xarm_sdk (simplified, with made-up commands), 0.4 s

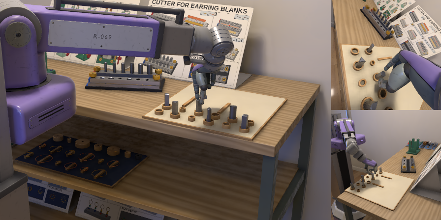R 547 -261 66, 0 -1 -100, 76 65 0, 12, tips 15 26 122, 15 69 123, 6 37 87, -9 32 78, -19 32 71. Base. Camera -864 -854 626, 83 42 -37, 45 -89 1
arm.set_servo_cartesian([546.9, -260.7, 65.7, -179.7, 0.2, 130.2])
arm.set_gripper_position(113)
arm.move_thumb(15.3, 25.7, 121.7)
arm.move_index(15.5, 69.3, 122.7)
arm.move_middle(6.2, 36.9, 86.9)
arm.move_ring(-8.7, 31.6, 78.1)
arm.move_little(-18.6, 32.5, 70.6)
base.move(0.0, 0.0, 0.0)

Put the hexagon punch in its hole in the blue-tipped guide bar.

arm.set_servo_cartesian([546.7, -260.8, 48.8, -179.7, 0.2, 130.2])
arm.set_gripper_position(112)
arm.move_thumb(15.2, 25.9, 121.7)
arm.move_index(15.4, 69.6, 122.7)
arm.move_middle(6.2, 36.8, 86.9)
arm.move_ring(-9.0, 31.4, 77.1)
arm.move_little(-17.5, 32.0, 70.6)
